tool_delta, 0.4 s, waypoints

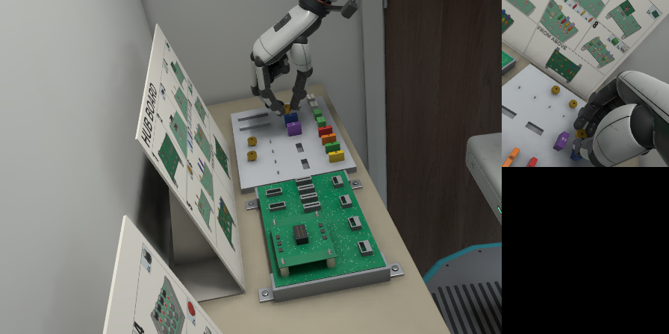R -7 493 925, 0 100 0, -100 0 -10, 10, tips 21 51 177, 33 83 178, 8 82 177, -14 60 81, -31 59 73. Camera 561, -10 57 82, 99 17 0

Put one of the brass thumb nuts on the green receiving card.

R594515488499501500490t500504499i500498500m500499500r500499503l501499503
